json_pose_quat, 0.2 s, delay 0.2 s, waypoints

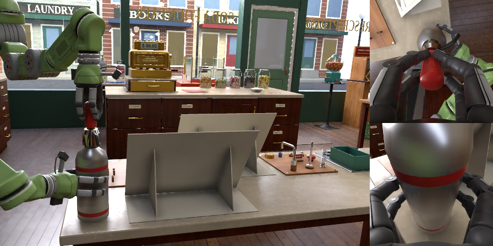R 498 -221 110, 49 84 -25, 86 -50 0, 86, tips 19 -52 147, 18 50 147, -18 49 147, -18 -52 147. L 502 -213 307, 0 1 -100, -4 -100 -1, 2, tips 19 9 143, 18 -9 144, -18 -8 144, -18 10 144. Base. Camera 737 -1151 493, 4 98 -21, 100 -3 3
{"right": {"position": [0.498, -0.221, 0.110], "rotation": [0.307, -0.685, -0.393, -0.531], "gripper": 0.086, "thumb": [0.019, -0.052, 0.147], "index": [0.018, 0.050, 0.147], "middle": [-0.018, 0.049, 0.147], "ring": [-0.018, -0.052, 0.147]}, "left": {"position": [0.502, -0.213, 0.307], "rotation": [0.003, -1.000, 0.019, 0.000], "gripper": 0.002, "thumb": [0.019, 0.009, 0.143], "index": [0.018, -0.009, 0.144], "middle": [-0.018, -0.008, 0.144], "ring": [-0.018, 0.010, 0.144]}, "base": [0.000, 0.000, 0.000]}

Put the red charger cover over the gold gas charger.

{"right": {"rotation": [0.309, -0.682, -0.394, -0.533], "gripper": 0.071, "thumb": [0.019, -0.029, 0.146], "index": [0.017, 0.011, 0.141], "middle": [-0.019, 0.012, 0.141], "ring": [-0.019, -0.009, 0.141]}, "left": {"position": [0.502, -0.214, 0.306], "rotation": [0.002, -1.000, 0.018, 0.001], "gripper": 0.007, "thumb": [0.018, 0.015, 0.145], "index": [0.018, -0.013, 0.145], "middle": [-0.018, -0.013, 0.145], "ring": [-0.018, 0.014, 0.145]}, "base": [0.000, -0.001, 0.000]}
